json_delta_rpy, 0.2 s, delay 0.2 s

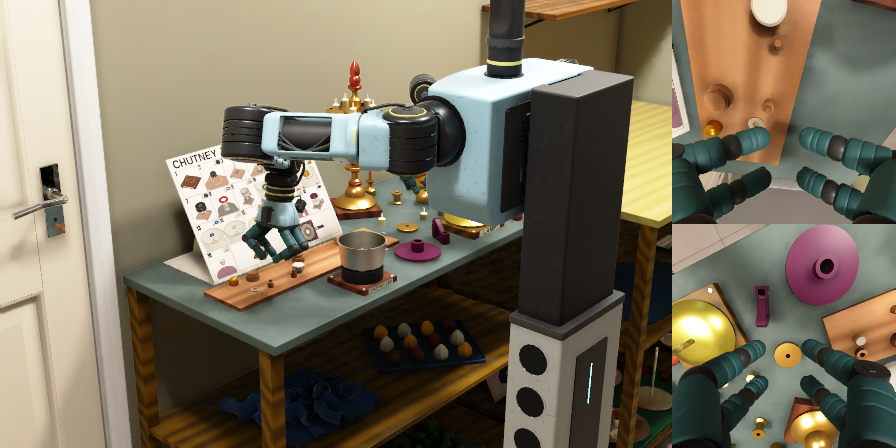R 451 -280 130, 0 0 -100, 38 92 0, 30, tips 18 -23 131, 19 23 131, -19 23 131, -19 -23 132. L 471 171 70, -4 19 -98, -98 -18 1, 19, tips 19 18 109, 19 -18 109, -19 -17 109, -19 18 109. Base. Camera -919 1446 887, 64 -67 -36, -73 -69 -1

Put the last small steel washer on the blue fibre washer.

{"left": {"position": {"x": 1.9, "y": 1.7, "z": -1.4}, "grip": 0.18}}
